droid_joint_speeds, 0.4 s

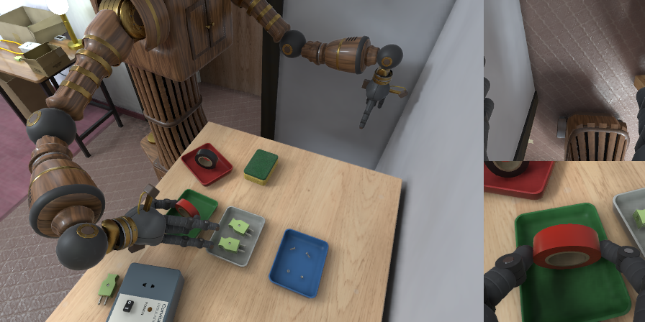R joints 11 69 67 121 -103 -10, 457 -531 849, 10 81 -57, 99 -9 5, 54, tips 0 -35 145, 23 104 128, 0 37 148, -23 104 128. L joints 48 0 54 0 -102 90, 699 237 698, 0 0 -100, 0 -100 0, 126, tips 0 76 145, 23 -74 147, 0 -74 147, -23 -74 147. Torso joints 594. Camera 786 -751 1433, -38 54 -75, 84 54 -3

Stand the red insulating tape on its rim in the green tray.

[0.00, -0.01, -0.02, -0.01, 0.00, -0.02, 0.69, 0.000, 0.000, 0.000, 0.000, 0.000, 0.000, 0.000, 0.000, 0.000, 0.000, 0.000, 0.000, 0.01, 0.00, -0.02, 0.00, 0.01, 0.00, 0.00, 0.000, 0.000, 0.000, 0.000, 0.000, 0.000, 0.000, 0.000, 0.000, 0.000, 0.000, 0.000, 0.000]
